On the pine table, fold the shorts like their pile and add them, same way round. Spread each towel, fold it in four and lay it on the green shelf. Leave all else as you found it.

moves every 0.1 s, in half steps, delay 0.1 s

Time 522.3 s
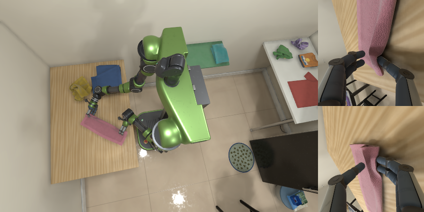C572 R381871341470577443536564568027t500477645i512522646m488522646e482801385 L453871303464564432530577557028t500523645i512478647m488478646e530805273

R518470529 L516470529
R516460527 L516462529
R515454525 L515454525
R514452520 L514452520
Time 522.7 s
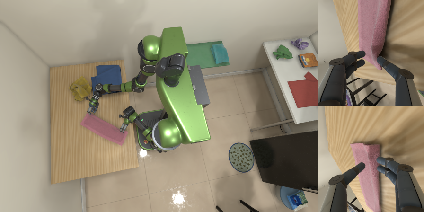C572 R383868345470577443536564567026t500478646i512521646m488521647e487803386 L455868307464564432530577557026t500522645i512479647m488479646e529805274

R511454516 L511454516
R508464511 L508464511
R505476505 L505478505
hold
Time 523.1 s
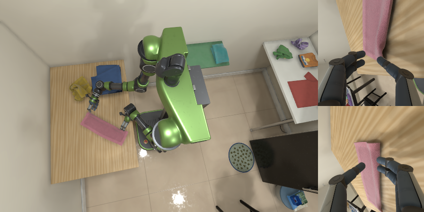C572 R385861348470577443536564568026t500478646i512521646m488521647e491803386 L457861310464564432530577557026t500522645i512479647m488479646e529805274

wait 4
R502498498
L502500498
hold
hold
hold
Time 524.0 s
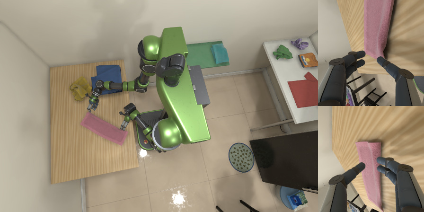C572 R386859348470577443536564568026t500478646i512521646m488521647e491803386 L457859311464564432530577557026t500522645i512479647m488479646e529805274

R505494495504490501500t500496500i500504500m500504500 L501492485500504498500
R506488489511480504500t500487500i500512500m500512500 L501484473502508498500
R507484484515472505500t500483500i500516500m500516500 L500476459504512497500
R508482480518468507500t500487500 L497474454504514499500
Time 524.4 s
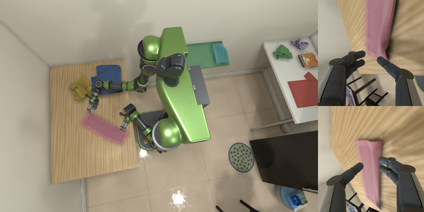C572 R386858348473578444531563571040t500471646i512528647m488528647e491803386 L457858308463565433532576556026t500522645i512479647m488479646e530805273

R510482478518464507500 L496472450504516499500
R513482475518462507500 L496472448504516497500
R515484475520462506500 L495472446504518497500
R516484470520460506500 L495474442504518497500
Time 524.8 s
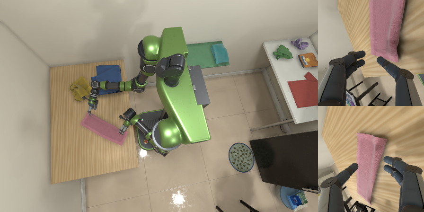C572 R387856345479582447517557581059t500461646i512537646m488537647e486802386 L456854302459567438537575555026t500522645i512479647m488479646e536804268

R516488468522458506500 L494476440504518497500
R518490466522458506500 L494478438504518497500
R519494464522456506500 L493482436504518497500
R525496460522456506500 L491482436504520497500
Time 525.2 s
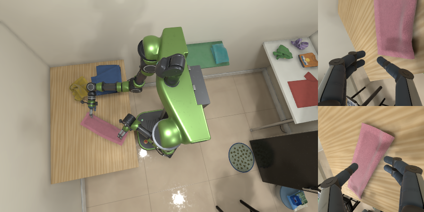C572 R390854339489588454493546589059t500461646i512537646m488538647e482801384 L454850291454569444545572553026t500522645i512479647m488479646e543803265

R526498456522456508500 L489484435504522497500
R531500451522456508500 L489484435504522497500
R532500447522454508500 L487486433502522498500
R534500444524454507500 L487486433502522498500
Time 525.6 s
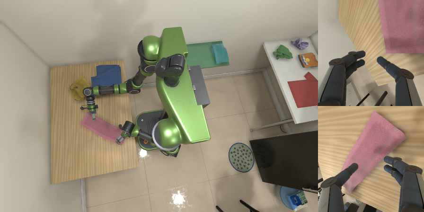C572 R394854333494592462472536589060t500461646i512537646m488538647e477800381 L452848282450571451551570549026t500522645i512479647m488479646e550801266

R534500444524454505500 L487488433501522496500
R532500445522456508500 L487490433503522495500
R532502447522456506500 L486494431503522495500
R531504449522458508500 L488494431503522495500
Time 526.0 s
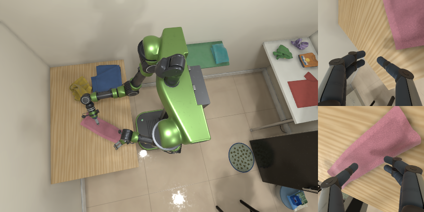C572 R399854325499596473449523583060t500461646i512537646m488538647e474798376 L450846272446573459559568544026t500522645i512479647m488479646e554800271

R529508451522458508500 L489496433501522496500
R528514456522460508500 L491496433501522496500
R526520458522460508500 L489498435501522496500
R525524460522462508500 L491498434503520495500
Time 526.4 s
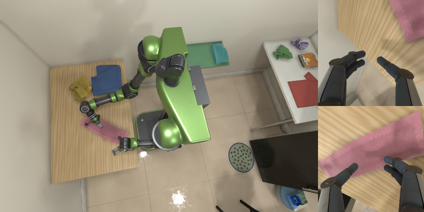C572 R404856316500599486428509569060t500461646i512537646m488538647e471797371 L447845260443575468566566536026t500522645i512479647m488479646e554801278

R523528461520464508500 L491498436503520495500
R521530463518466509500 L492498438501518496500
R520530465518466509500 L492498440501518496500
R518528470516470507500 L493498446501516496500
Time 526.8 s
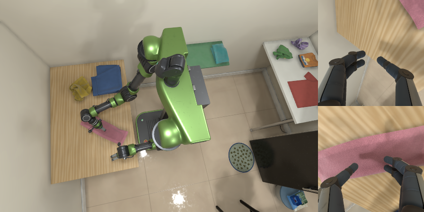C572 R407861310497600497416499554060t500461646i512537646m488538647e469794364 L446845249442577476571563530026t500522645i512479647m488479646e548802282

R514520479511478506500 L496498462501512496500
hold
hold
hold
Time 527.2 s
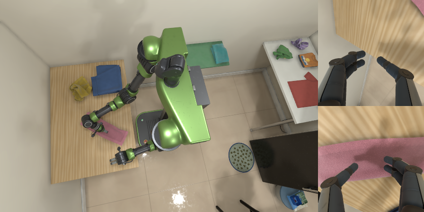C572 R409864307494600503410493543060t500461646i512537646m488538647e468793360 L445846243442579480575561525026t500522645i512479647m488479646e543803283

hold
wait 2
R500500502 L500498502
R501500504 L498498502
hold
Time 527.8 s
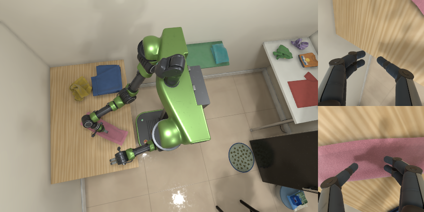C572 R409865307494600503410493543060t500461646i512537646m488538647e468793360 L445845244442579480575561525026t500522645i512479647m488479646e543803283

hold
hold
hold
R500514502500500498500
R500528502499500496500
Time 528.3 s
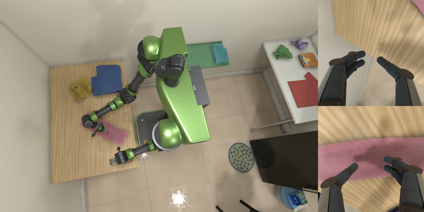C572 R409865307494600503410493543060t500461646i512537646m488538647e468793360 L444845244442579480575561525026t500522645i512479647m488479646e543803283

R500540502
R502544502497500496500
R502544500497500496500
R502542502497500495500
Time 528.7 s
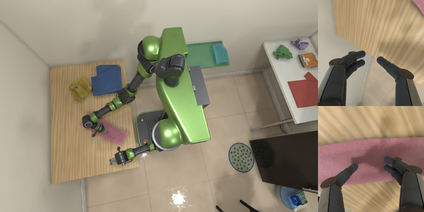C572 R409870307496600503410495543060t500461646i512537646m488538647e466791359 L444845244442579480575561525026t500522645i512479647m488479646e543803283

R502530502
hold
hold
Ri500501500 L502500502
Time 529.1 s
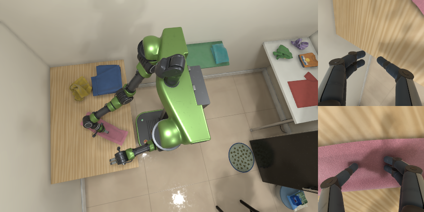C572 R409875307498600502410497543059t500461646i512537646m488538647e463789357 L444845244442579480575561525026t500522645i512479647m488479646e543803283

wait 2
Rt500505500i500495500m500495500
hold
Rm500495500
Rt500505500i500495500m500495500
Rt500505500i500495500m500495500
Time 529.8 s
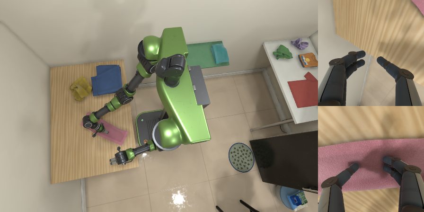C572 R409875307498600501410498543055t500463645i512535646m488535647e463789357 L445845244442579480575561525026t500522645i512479647m488479646e543803283

Rt500505500i500495500m500495500
Rt500505500i500495500m500495500
Rt500505500i500495500m500494500
Rt500505500i500495500
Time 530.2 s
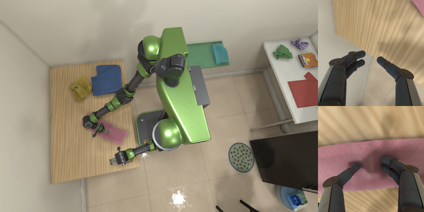C572 R409875307498600501410498543047t500467645i512530646m488531647e463789357 L445845244442579480575561525026t500522645i512479647m488479646e543803283

Rt500505500i500495500m500494500
Rt500505500i500495500m500494500
Rt500505500i500495500m500494500
Rt500505500i500495500m500494500
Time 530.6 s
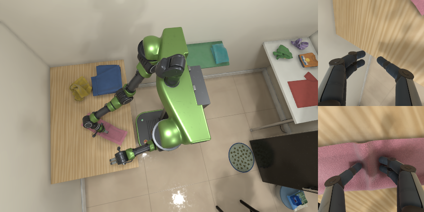C572 R409875307498600501410498543038t500470645i512525646m488525647e463789357 L445845244442579480575561525026t500522645i512479647m488479646e543803283

Rt500505500i500495500m500494500
Rt500505500i500495500m500494500
Rt500505500i500496500m500494500
Rt500505500i500496500m500494499
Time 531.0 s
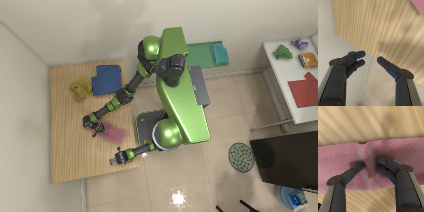C572 R409875307498600501410498543030t500474645i512521646m488521647e463789357 L445845244442579480575561525026t500522645i512479647m488479646e543803283

Rt500505500i500496500m500494499
Rt500505500i500496500m500494500
Rt500505500i500496500
Rt500505500i500496500m500495500
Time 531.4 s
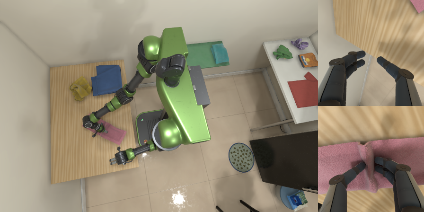C572 R409875307498600501410498543021t500478646i512517646m488516647e463789357 L445845244442579480575561525026t500522645i512479647m488479646e543803283

Rt500505500i500495500m500494499
Rt500505500m500493499
Rt500501500i500495500
Ri500494500m500494500
Rm500493500
Ri500493499m500493499
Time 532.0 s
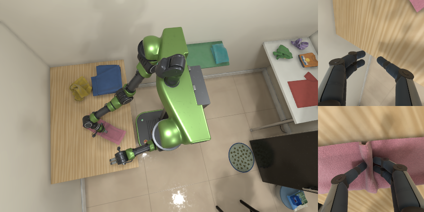C572 R408875307498600501410497543013t500481646i512512648m488510648e463789357 L445845244442579480575561525026t500522645i512479647m488479646e543803283

Ri500493499m500497499
Ri500493499
Rt500507498i500494498m500492497
Rt500519492i500485493m500483493
Rt500530485i500477487m500475487
Rt500532482i500475486m500474485
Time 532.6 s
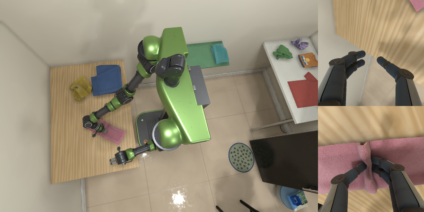C572 R409875307498600501410497543007t500483645i512508647m488507647e463789357 L445845244442579480575561525026t500522645i512479647m488479646e543803283

hold
Rt500530483
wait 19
R505490503501500504500
R505474503504500507500
R503456504507498513500
R500444502507496517500
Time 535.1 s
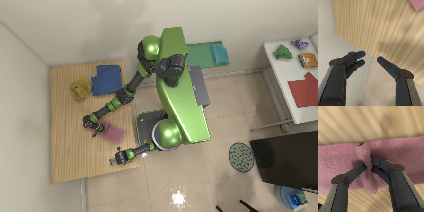C572 R409874307496600502410496543005t500484644i512507646m488506646e464790358 L444846244442579480575561525026t500522645i512479647m488479646e543803283

R500436502508494521500
R501434504509492527500
R499432506512490528500
R495434507512488530500
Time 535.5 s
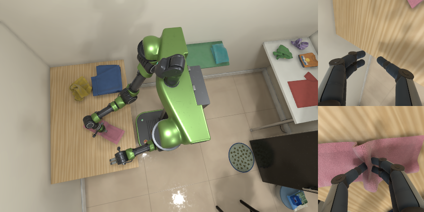C572 R408866307488599505410486541005t500485644i512507646m488506646e471794360 L445845244442579480575561525026t500522645i512479647m488479646e543803283

R493434507512488530500
R493438507512488528500
R493442507511488526500
R493450507511490524500
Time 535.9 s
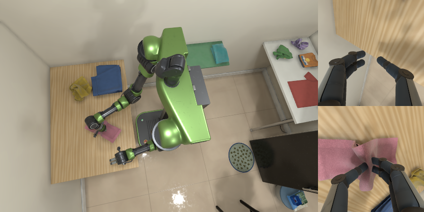C572 R407856309471595510411469534005t500485644i512508646m488506647e477797362 L445845244442579480575561525026t500522645i512479647m488479646e543803283

R495464505507492517500
hold
Rt500527485
hold
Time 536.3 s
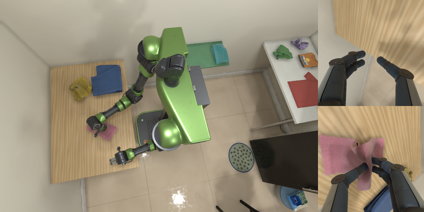C572 R405848309459590513414457527004t500486643i512508647m488506647e479798362 L445845244442579480575561525026t500522645i512479647m488479646e543803283

hold
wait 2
R502494502 L502494502
R502482502e500484500 L502482502e500484500
R502464502e500466500 L500464502e500466500
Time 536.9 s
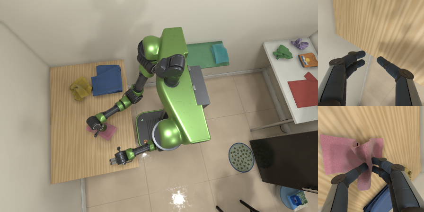C572 R405848309459590513414456527004t500486643i512508647m488506647e479798362 L445845244442579480575561525026t500522645i512479647m488479646e543803283

R500446502e500450500 L500446502e500450500
R502432502e498444498 L502432502e498444498
R502432502e498442498 L502432502e498444498
R502434502e498442498 L502436502e498444500
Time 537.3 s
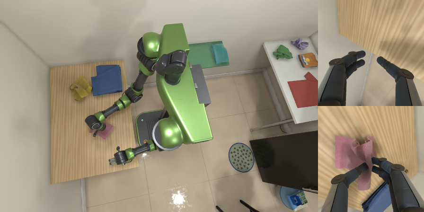C572 R405839309459590513414456527004t500486643i512508647m488506647e479791362 L444837244442579480575561525026t500522645i512479647m488479646e543797283

R500440502e500442500 L500442502e500444500
R500446502e500442500 L500446502e500442500
R500458502e500446500 L500458502e502444502
hold
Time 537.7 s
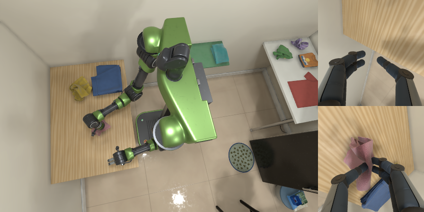C572 R405830309459590513414456527004t500486643i512508647m488506647e479782362 L444827244442579480575561525026t500522645i512479647m488479646e543788283

hold
hold
hold
hold
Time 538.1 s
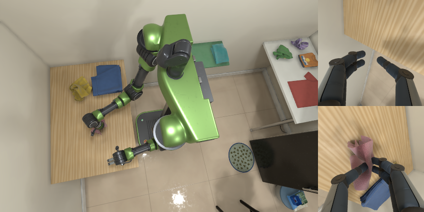C572 R405828309459590513414456527004t500486643i512508647m488506647e479778362 L444826244442579480575561525026t500522645i512479647m488479646e543783283

hold
hold
hold
hold
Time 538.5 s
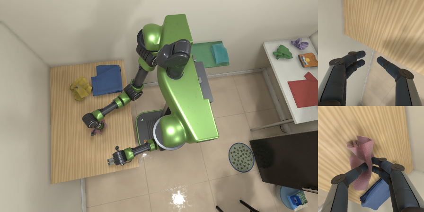C572 R405828309459590513414456527004t500486643i512508647m488506647e479778362 L444826244442579480575561525026t500522645i512479647m488479646e543783283

L502498502
hold
R502498502
hold
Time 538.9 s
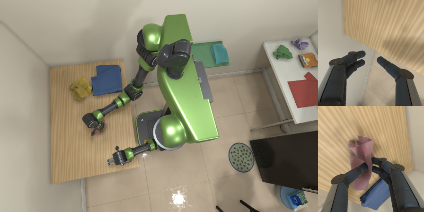C572 R405828309459590513414456527004t500486643i512508647m488506647e479778362 L444826244442579480575561525026t500522645i512479647m488479646e543783283

hold
hold
hold
hold
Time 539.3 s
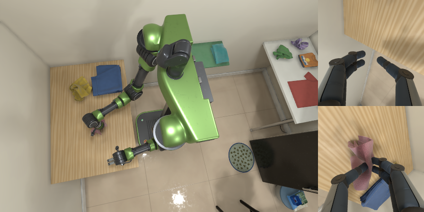C572 R405828309459590513414456527004t500486643i512508647m488506647e479778362 L444826244442579480575561525026t500522645i512479647m488479646e543783283

hold
hold
hold
hold
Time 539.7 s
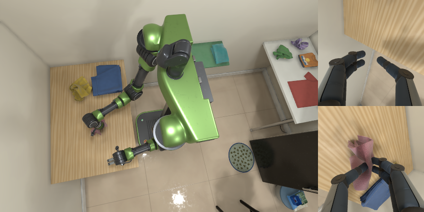C572 R405828309459590513414456527004t500486643i512508647m488506647e479778362 L444826244442579480575561525026t500522645i512479647m488479646e543783283

hold
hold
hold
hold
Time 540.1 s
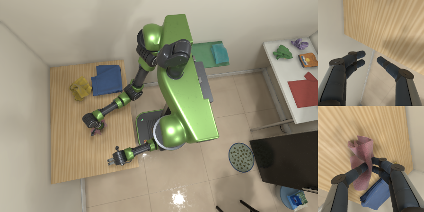C572 R405828309459590513414456527004t500486643i512508647m488506647e479778362 L444825244442579480575561525026t500522645i512479647m488479646e543783283

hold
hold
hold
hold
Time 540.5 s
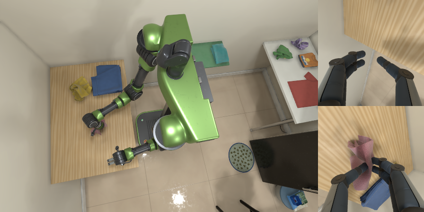C572 R405828309459590513414456527004t500486643i512508647m488506647e479778362 L444826244442579480575561525026t500522645i512479647m488479646e543783283

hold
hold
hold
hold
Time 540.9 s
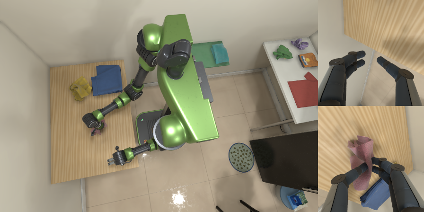C572 R405828309459590513414456527004t500486643i512508647m488506647e479778362 L444825244442579480575561525026t500522645i512479647m488479646e543783283

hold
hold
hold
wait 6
R498482513502496510500
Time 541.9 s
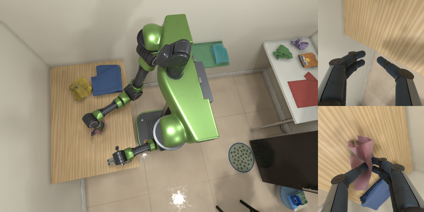C572 R405828309459590513414456527004t500486643i512508647m488506647e479778362 L444825244442579480575561525026t500522645i512479647m488479646e543783283

R496466523504490520500
R493452536505486527500
R492444542506484531500
R489442549507482535500
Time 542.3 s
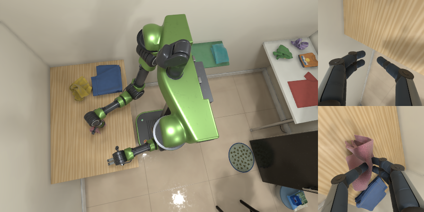C572 R404823313449585513417448522004t500486643i512508647m488507647e482779364 L444826244442579480575561525026t500522645i512479647m488479646e543783283

R488440553507482537500
R487440560507480535500
R488442564507480533500
R487442570505480525500
